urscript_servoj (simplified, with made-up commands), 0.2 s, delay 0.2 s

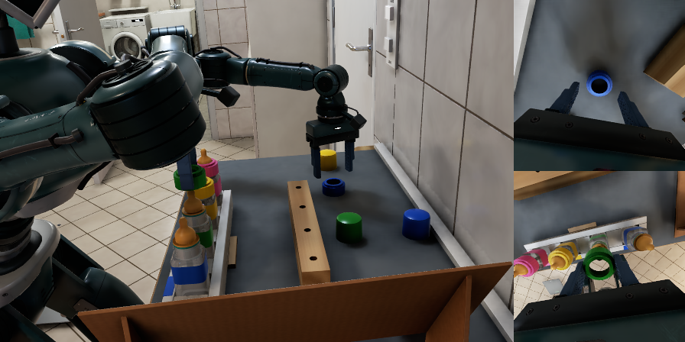R joints 105 26 -84 124 -72 92 -81, 300 -47 205, 0 0 -100, 0 -100 0, 51. L joints 85 33 -89 66 87 -86 -39, 584 240 71, 1 0 -100, -95 -32 0, 71. Torso joints 304. Base. Camera 434 -766 509, -3 92 -39, 100 -1 -8
right: servoj([1.8299, 0.4500, -1.4735, 2.1577, -1.2609, 1.6116, -1.4192])
right: rq_move(136)
left: servoj([1.4896, 0.5843, -1.5575, 1.1456, 1.5224, -1.5075, -0.6854])
left: rq_move(90)
set_torso([0.304])
set_base([0.000, 0.000, 0.0000])

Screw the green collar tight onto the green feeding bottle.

right: servoj([1.7704, 0.4469, -1.5288, 2.1913, -1.3490, 1.5683, -1.3946])
right: rq_move(141)
set_base([0.000, 0.000, 0.0001])
